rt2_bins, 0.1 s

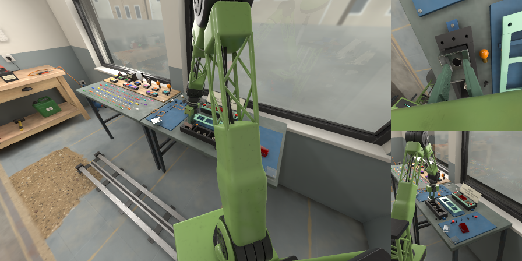R 721 10 901, -1 14 -99, 67 -73 -11, 27. Base. Head -16 42. Camera 20 172 1474, 71 -20 -67, -28 -96 0

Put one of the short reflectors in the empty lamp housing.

0 128 128 128 128 128 128 179 128 128 128 128 128
